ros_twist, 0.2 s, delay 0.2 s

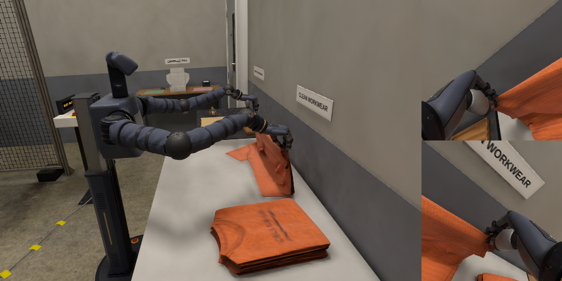R 763 -235 1057, 35 0 -94, 94 0 35, 0, tips 16 41 125, 27 51 125, 5 53 126, -13 47 122, -28 49 110. L 771 377 1056, 35 0 -94, -94 0 -35, 0, tips 16 -32 124, 21 -47 125, 5 -47 125, -13 -47 122, -28 -49 110. Base. Camera 415 -1249 1499, 3 93 -36, 100 -6 -5

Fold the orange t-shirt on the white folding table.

right_twist: {linear: {x: -0.076, y: -0.002, z: -0.033}, angular: {x: -0.02, y: 0.07, z: 0.00}}
right_gripper: {position: 0.000}
right_thumb: {thumb_x: 0.000, thumb_y: 0.000, thumb_z: 0.000}
right_index: {index_x: 0.000, index_y: 0.000, index_z: 0.000}
right_middle: {middle_x: 0.000, middle_y: 0.000, middle_z: 0.000}
right_ring: {ring_x: 0.000, ring_y: 0.000, ring_z: 0.000}
right_little: {little_x: 0.000, little_y: 0.000, little_z: 0.000}
left_twist: {linear: {x: -0.079, y: 0.000, z: -0.034}, angular: {x: -0.01, y: 0.08, z: 0.01}}
left_gripper: {position: 0.000}
left_thumb: {thumb_x: 0.000, thumb_y: 0.000, thumb_z: 0.000}
left_index: {index_x: 0.000, index_y: 0.000, index_z: 0.000}
left_middle: {middle_x: 0.000, middle_y: 0.000, middle_z: 0.000}
left_ring: {ring_x: 0.000, ring_y: 0.000, ring_z: 0.000}
left_little: {little_x: 0.000, little_y: 0.000, little_z: 0.000}
cmd_vel: {linear: {x: 0.000, y: 0.000}, angular: {z: 0.00}}
